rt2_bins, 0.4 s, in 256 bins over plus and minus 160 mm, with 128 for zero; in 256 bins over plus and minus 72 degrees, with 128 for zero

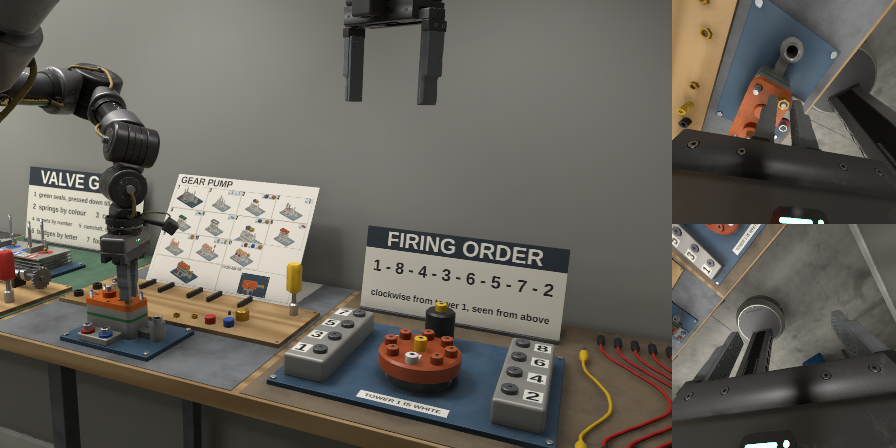R 499 -389 486, 0 0 -100, 0 -100 0, 110. L 396 208 94, 0 0 -100, -70 -72 0, 17. Camera 36 -891 484, 60 77 -22, 79 -61 3

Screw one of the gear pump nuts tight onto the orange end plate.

0 128 128 128 128 128 128 0 128 128 124 128 128 128 215
